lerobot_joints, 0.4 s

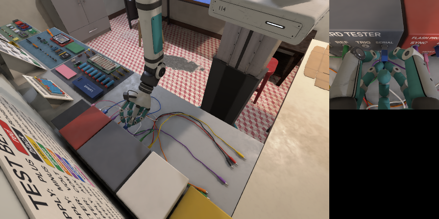R joints 22 69 110 -29 -47 144, 603 -125 101, 73 9 -68, -47 -66 -59, 23, tips 0 -29 147, 27 -9 146, 5 6 147, 12 -17 93, -8 -3 147. Torso joints 940. Base. Camera 733 250 669, -40 -45 -80, -72 70 -3
{"j1.pos": 22.3, "j2.pos": 69.2, "j3.pos": 110.2, "j4.pos": -29.4, "j5.pos": -46.8, "j6.pos": 143.8, "grip.pos": 14, "thumb_x.pos": 0.0, "thumb_y.pos": -28.6, "thumb_z.pos": 146.6, "index_x.pos": 27.1, "index_y.pos": -8.7, "index_z.pos": 146.4, "middle_x.pos": 5.0, "middle_y.pos": 6.4, "middle_z.pos": 146.5, "ring_x.pos": 12.4, "ring_y.pos": -17.3, "ring_z.pos": 93.0, "little_x.pos": -8.1, "little_y.pos": -3.1, "little_z.pos": 146.7, "t1.pos": 940.0, "forward.pos": 0.0, "left.pos": 0.0, "turn_left.pos": 0.0}

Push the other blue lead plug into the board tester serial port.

{"j1.pos": 21.8, "j2.pos": 69.3, "j3.pos": 109.5, "j4.pos": -29.2, "j5.pos": -46.3, "j6.pos": 144.1, "grip.pos": 13, "thumb_x.pos": 0.0, "thumb_y.pos": -28.8, "thumb_z.pos": 146.7, "index_x.pos": 27.3, "index_y.pos": -8.8, "index_z.pos": 146.4, "middle_x.pos": 1.9, "middle_y.pos": 3.6, "middle_z.pos": 143.6, "ring_x.pos": 12.3, "ring_y.pos": -17.3, "ring_z.pos": 93.2, "little_x.pos": -5.4, "little_y.pos": -2.0, "little_z.pos": 144.9, "t1.pos": 940.0, "forward.pos": 0.2, "left.pos": 0.0, "turn_left.pos": 0.0}
